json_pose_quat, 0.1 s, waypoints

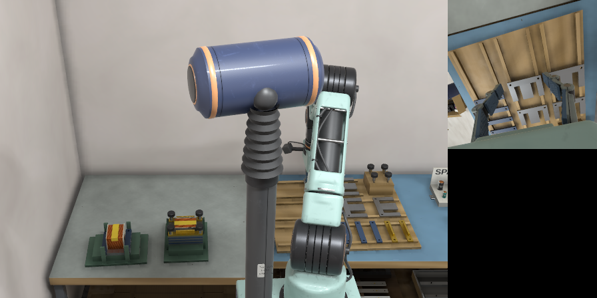R 559 -96 59, -1 0 -100, 100 -2 -1, 101. Base. Camera -963 244 1170, 85 -4 -52, -6 -100 -1
{"arm": {"position": [0.559, -0.096, 0.059], "rotation": [0.004, -0.714, -0.700, 0.001], "gripper": 0.101}, "base": [0.000, 0.000, 0.000]}

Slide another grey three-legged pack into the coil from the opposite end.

{"arm": {"position": [0.561, -0.096, 0.035]}, "base": [0.000, 0.001, 0.000]}
